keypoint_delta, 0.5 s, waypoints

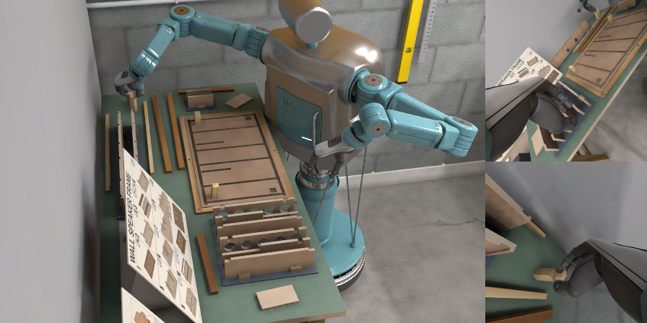R -399 1124 1870, 13 88 45, -96 0 27, 32, tips 15 23 124, 21 70 125, 4 71 125. L 235 1024 1279, 0 100 0, 100 0 -8, 21, tips 15 -29 124, 21 -65 125, 4 -65 126. Base. Camera 1197, 0 61 79, 100 -1 0

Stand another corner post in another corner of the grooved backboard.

R499547499504501499495500502t500500500i500499500m500500500 L500500500496500500504500500t500499499i500500500m500500500
